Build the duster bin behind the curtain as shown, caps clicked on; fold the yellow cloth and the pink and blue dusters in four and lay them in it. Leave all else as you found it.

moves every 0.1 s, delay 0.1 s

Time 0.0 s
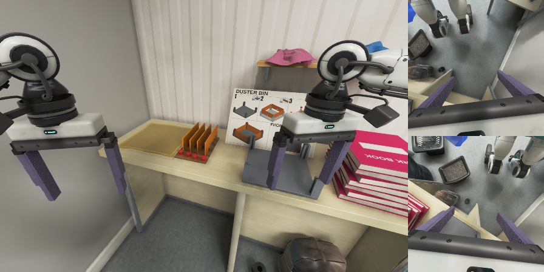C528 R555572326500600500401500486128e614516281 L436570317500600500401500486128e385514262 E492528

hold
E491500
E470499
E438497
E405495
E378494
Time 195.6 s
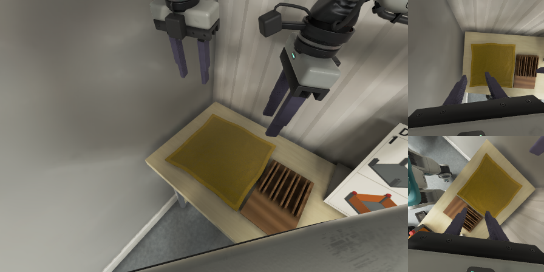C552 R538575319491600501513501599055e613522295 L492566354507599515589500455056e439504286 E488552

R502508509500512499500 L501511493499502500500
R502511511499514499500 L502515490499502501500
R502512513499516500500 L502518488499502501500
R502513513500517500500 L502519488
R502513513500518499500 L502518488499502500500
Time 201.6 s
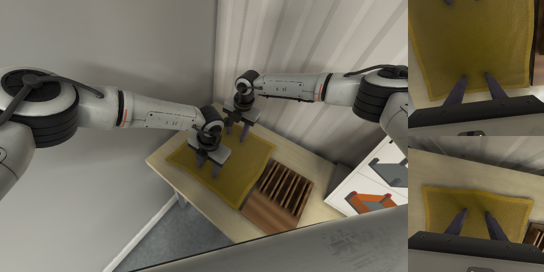C552 R532643362500600500579500439055e583549313 L502642322500600500580500440056e443538293 E488552

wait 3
R500503500500500500497 L500503500499500500497
L500503500499500500508
hold
L501503499500500500497
R500503500500500500497
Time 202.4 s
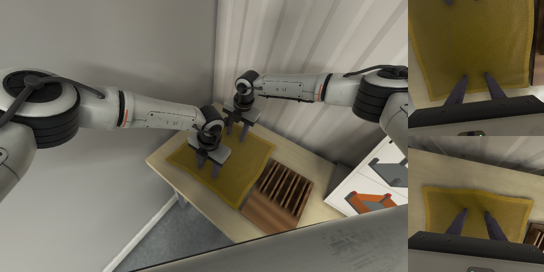C552 R532643362500600500580500439053e583549314 L502642322500600500580500440053e444538293 E488552

hold
R500503499499500501497 L500503500
L500503500500501500497
R501503500500500500497
L500504500500500500497
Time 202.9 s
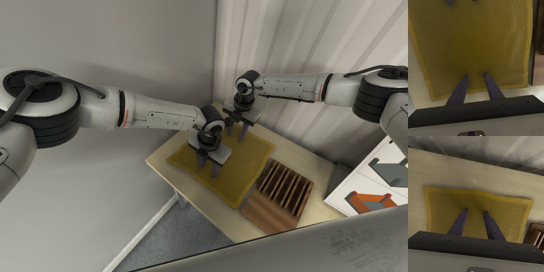C552 R532643362499600500579500439047e583549313 L502642322500600500579500439047e444538293 E488552

R500503500500500500497 L500503500
L499503500499500500497
R500504500500500500497
L499503500500500500497
R500503500499500500497
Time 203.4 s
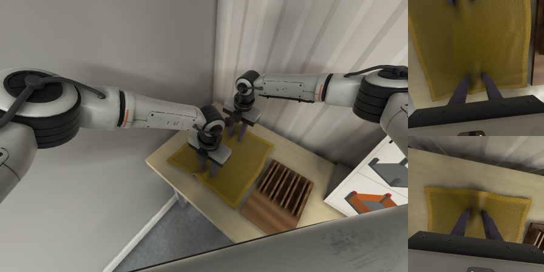C552 R532643362500600500579501439039e583549313 L502642322500600500579500439042e444538293 E488552

L500503500500500500497
R501504500500500500497
L500504500499500500497
R501503500500500500497
L500503500500500500497
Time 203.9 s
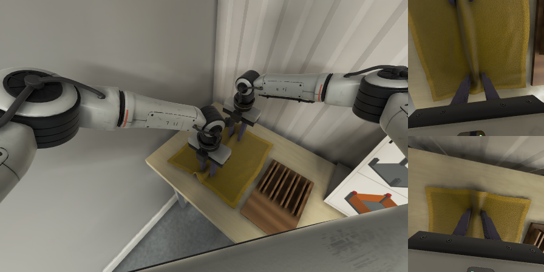C552 R532643362500600500579501439033e583549313 L502642322500600500579500439034e444538293 E488552

R500503500500500500497
L500504500500500500497
R501503500500500500497
L499503500500500500497
R500503500499500500497
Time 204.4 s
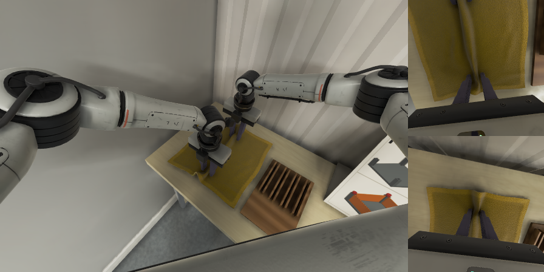C552 R532643362500600500579501439025e583549313 L502642322500600500579500439028e444538293 E488552

L499503500499500500497
R500502500500500500497
L500503500500500500497
R501503500500500500497
L500503499500500500497
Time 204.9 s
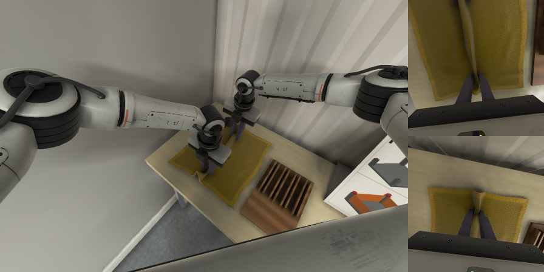C552 R532642362499600500579500439019e583549313 L502642322500600500579500439020e444538293 E488552

R500503500500500500497
R500504500 L499503500499500500497
R500504500500500500497
L500503500500500500497
R501504500500500500497
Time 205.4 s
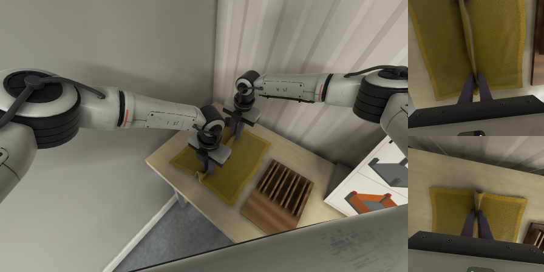C552 R532643362499600500579501439011e583549313 L502642322500600500579500439015e444538293 E488552

L500503500500500500497
hold
L499503500500500500497
hold
L499504500
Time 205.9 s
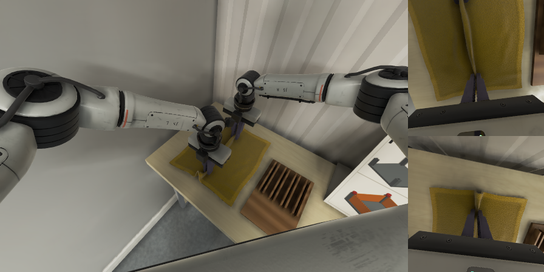C552 R532643362499600501579501439009e583549313 L502642322500600500579500439006e444538293 E488552

R500503500
hold
R501504500 L499503500499500500508
hold
hold
L500504500
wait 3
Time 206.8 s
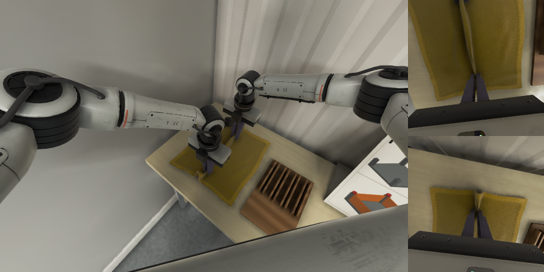C552 R532643362499600501579501439009e583549313 L502642322500600500579500439006e444539293 E488552

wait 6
R500505500
hold
R501504500
hold
hold
R501504500499500499497 L499503500500500500505
hold
R500504500500500500500
L500504500500500501505
hold
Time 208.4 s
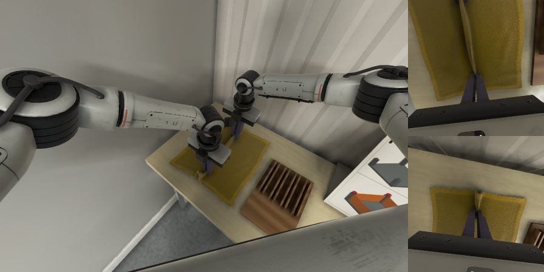C552 R532643362500600500579501439008e583549313 L502642322500600500579500439005e443538293 E488552

hold
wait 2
R501500499 L499499500
R501494499 L499494500
R501487500 L499487500
R500480500 L500480500
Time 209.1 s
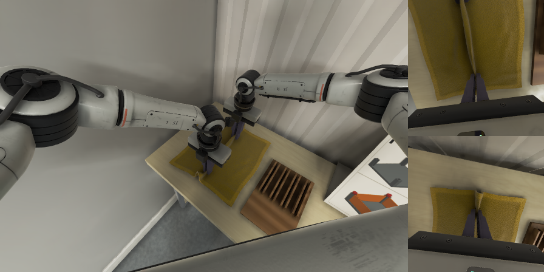C552 R532642362500600500579500439007e584548313 L502641322500600500579500439005e443537292 E488552

R500474500 L500474500499499500500
R500470501 L499470500
R500469500 L499469501
R499469500 L498470501500500500500
R496470503500500501500 L495470503501500501500
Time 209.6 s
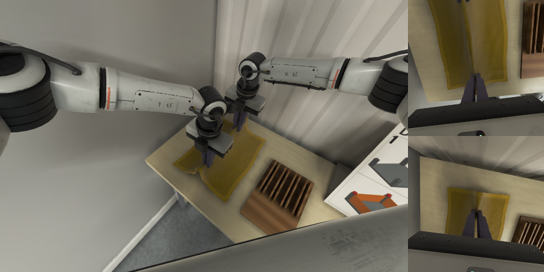C552 R532627362500600500579501439007e587542313 L502627322500600500580500440005e440529292 E488552

R493471506501500502500 L492470506502500503500
R489472509503500504500 L489472509503500505500
R486473512504500506500 L486474511504500506500
R483477513505500506500 L483477513504500506500
R480479515505500506500 L480480515505500507500
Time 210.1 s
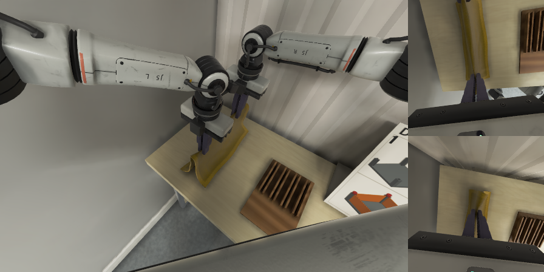C552 R528612365494600504579508439007e587536313 L497611326494600504580508440005e438518291 E488552

R478484517505500507500 L477485517505500507500
R476489519505500507500 L476489519505500507500
R478494517505500506500 L478493517504500506500
R481496515504500505500 L481495515504500505500
R486496511503500503500 L486497511504500504500
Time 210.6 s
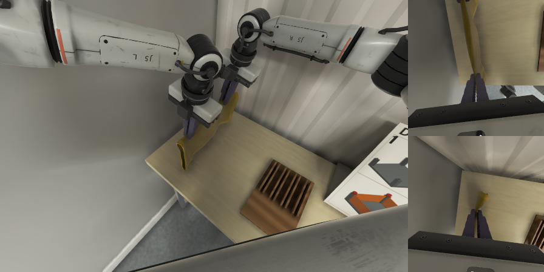C552 R516604374482597513577522441007e583535314 L485603335482598513578522441005e437513289 E488552

R490497507502500502500 L490498507502500503500
R495499504 L495499504501500502500
R499500501501500501500
L500500500
hold
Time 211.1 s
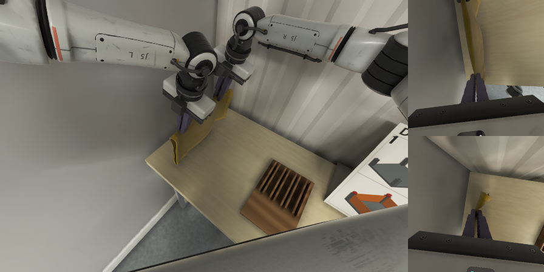C552 R511602378478596516577527442007e580535315 L480602338478596516577527442005e436512289 E488552

hold
hold
hold
hold
hold
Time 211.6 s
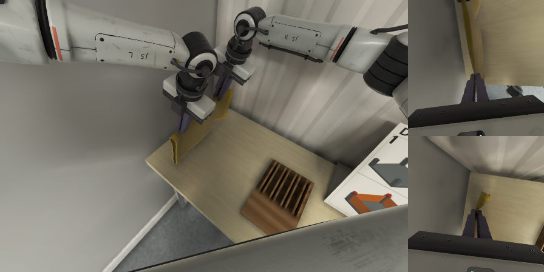C552 R511602378478596517576528442007e581535315 L480602338478596516577527442005e436512289 E488552

hold
hold
hold
hold
hold
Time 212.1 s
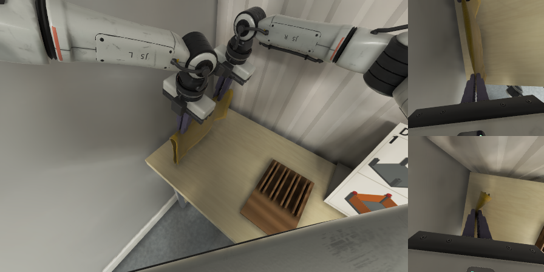C552 R511602378478596517576528442007e581535315 L480602338478596516577527442005e436512289 E488552

hold
hold
hold
hold
hold
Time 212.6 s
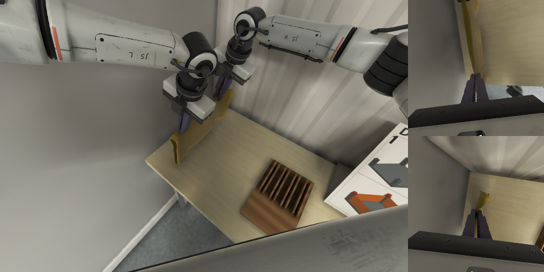C552 R511602378478596517576528442007e581535315 L480602338478596516577527442005e436512289 E488552

hold
hold
hold
hold
hold
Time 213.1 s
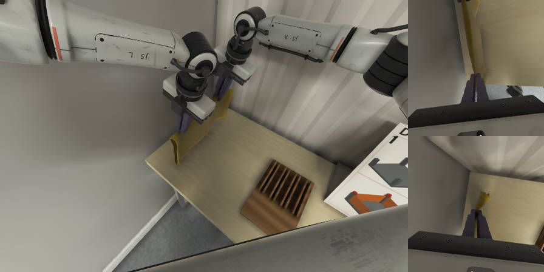C552 R511602378478596517576528442007e581535315 L480602338478596516577527442005e436512289 E488552

Le492512503
Le487526506
Le486530505
Le489531504
Le492531503
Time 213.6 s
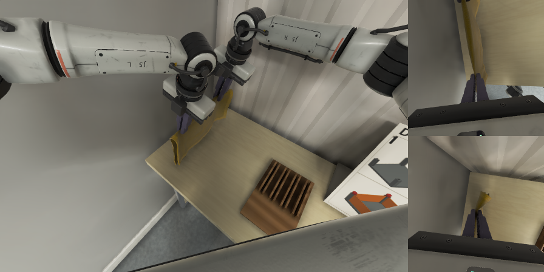C552 R511603378478596516576528442007e581535315 L480602338478596516577527442005e432521291 E488552

Le495532502
Le495533500
R501502500 L500502499
R503504498 L502504498500501500500
R506508496500501500500 L505508497501502500500
